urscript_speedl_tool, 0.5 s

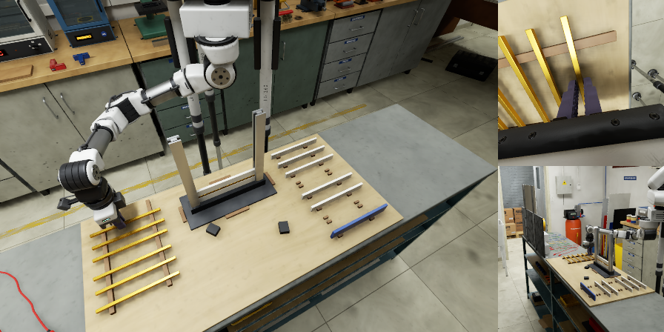R -393 656 354, 0 100 0, -45 0 89, 11. Base. Camera 695, -1 75 66, 100 2 0

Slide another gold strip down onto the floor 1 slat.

speedl(in_tool([-0.011, 0.000, -0.051, 0.00, 0.00, 0.00]), a=5)
rq_move(255)
set_base([0.000, 0.000, 0.000])
